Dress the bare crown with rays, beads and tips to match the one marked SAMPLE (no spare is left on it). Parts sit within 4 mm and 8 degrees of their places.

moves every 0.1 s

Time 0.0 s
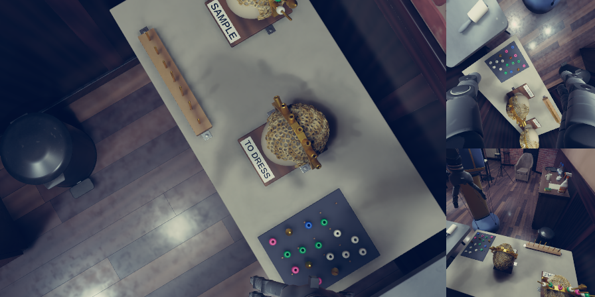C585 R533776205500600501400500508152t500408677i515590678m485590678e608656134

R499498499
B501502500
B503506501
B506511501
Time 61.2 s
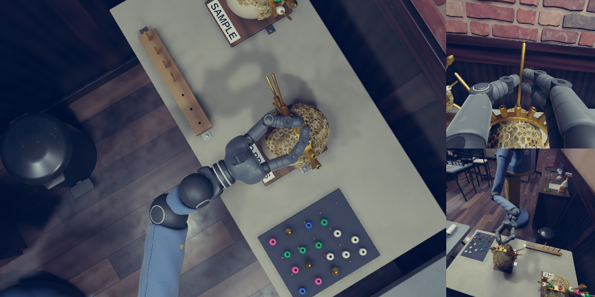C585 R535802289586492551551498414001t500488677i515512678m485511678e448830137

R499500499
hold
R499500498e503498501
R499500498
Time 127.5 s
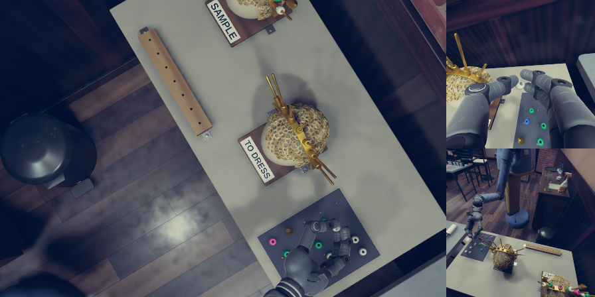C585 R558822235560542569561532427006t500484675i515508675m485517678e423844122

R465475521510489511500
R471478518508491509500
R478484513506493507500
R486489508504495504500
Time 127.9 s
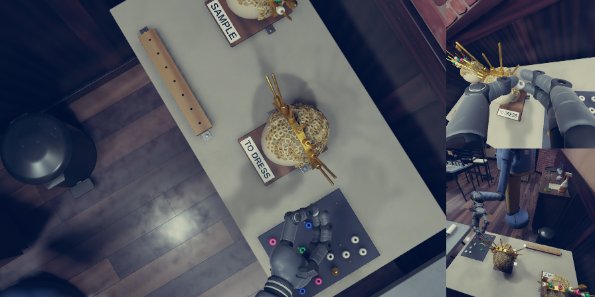C585 R545814242546539579564547439006t500484675i515508675m485517678e424843129

R494495503502497502500
hold
R499498500
hold
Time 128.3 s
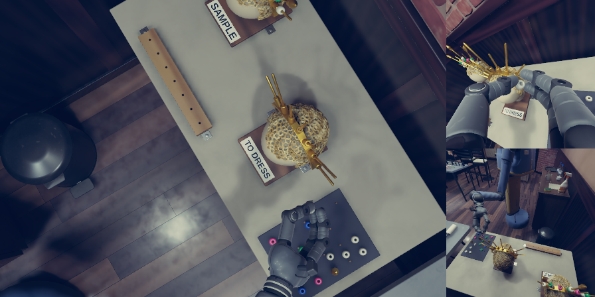C585 R544813243544539581564549442006t500484675i515508675m485517678e425843129

hold
hold
hold
R509498505
R519499512
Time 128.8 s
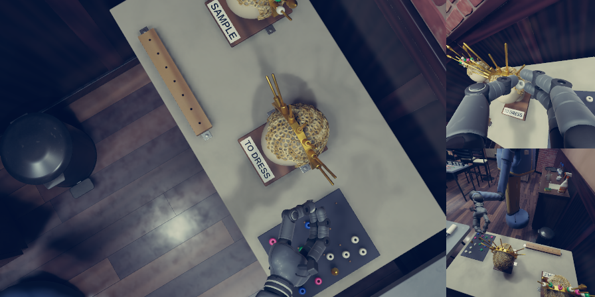C585 R545813244544539581565550442006t500484675i515508675m485517678e426842130

R527499517
R528498518500500501500
R524498515
R517498511
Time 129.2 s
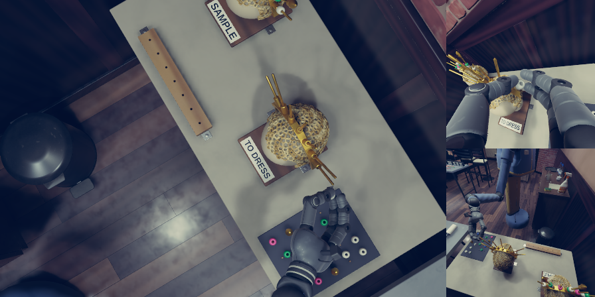C585 R557813252543539582564550442006t500484675i515508675m485517678e435837136

R509498507
R502500505
R498501503
R496502503
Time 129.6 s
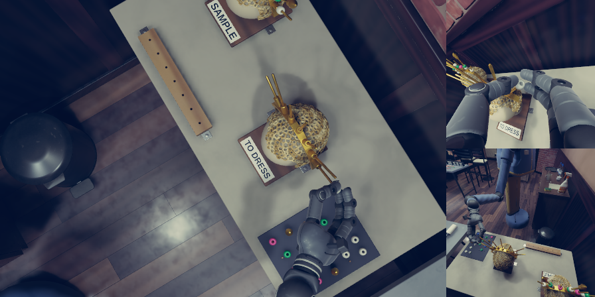C585 R559814255543539581564550442006t500484675i515508675m485517678e437836138

R496502503
R497502503
R497501503t500507498m500487495
R496501502
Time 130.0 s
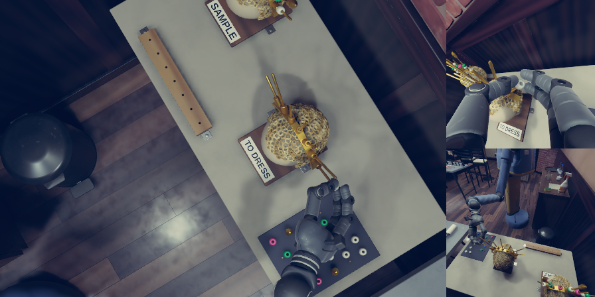C585 R558815256543539581564550442006t500484675i515508675m485517678e436837139

R497500501
hold
Rt500507498m500489496
Rt500506498i500501501
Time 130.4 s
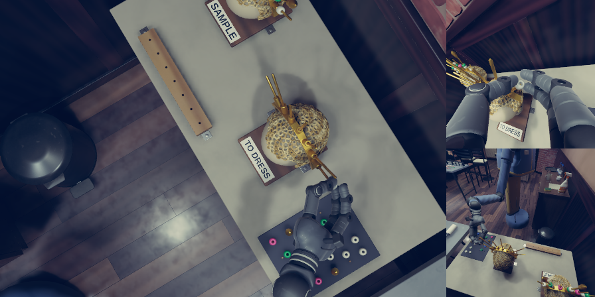C585 R558816257543539581564550442006t500484676i515508675m485517678e435837139

R498499500m500490497
R495504506t500505498m500491497
R491509512t500504498i500501500
R489513516i500502500m500492497
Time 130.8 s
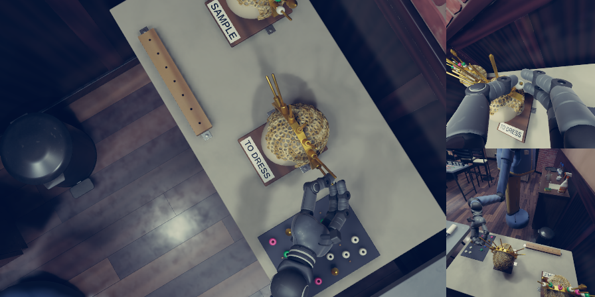C585 R556818260543539581564550442007t500483676i515509676m485517678e433838140

R488514516t500503499i500502501
R490512514t500504499m500492497
R492508510t500506498i500499500m500490497
Rm500491497
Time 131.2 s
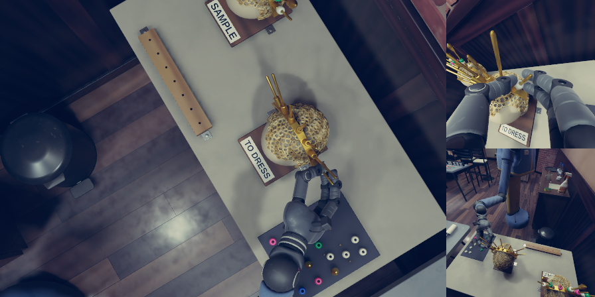C585 R553824266543539581564550442008t500483677i515511677m485516678e429839142

hold
R498499499
Rm500492497
Rt500504499m500494498
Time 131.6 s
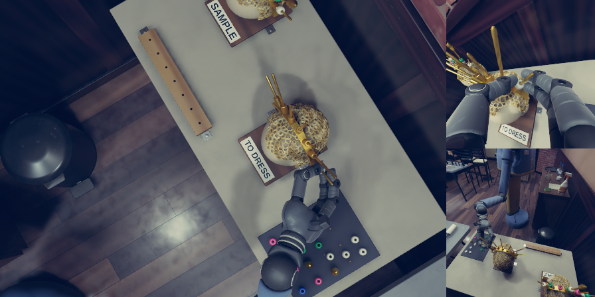C585 R552824266543539581564550442007t500483676i515510676m485516678e429840142

Rt500501499m500498499
Rt500499500i500501500m500501500
Rt500498500i500502500m500502500
Rt500496500i500504500m500503500
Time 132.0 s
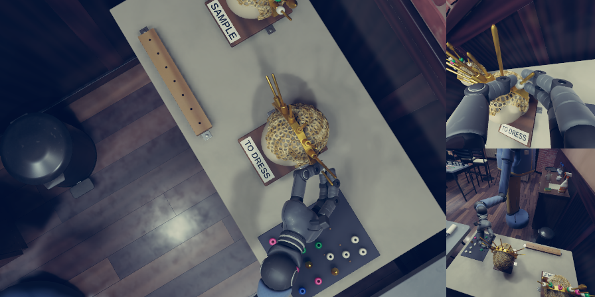C585 R552824266543539581564550442010t500482676i515511676m485518678e428840142

Rt500495500i500505500m500504500
Rt500495500i500508501m500504500
Rt500497500i500508502m500502500
hold
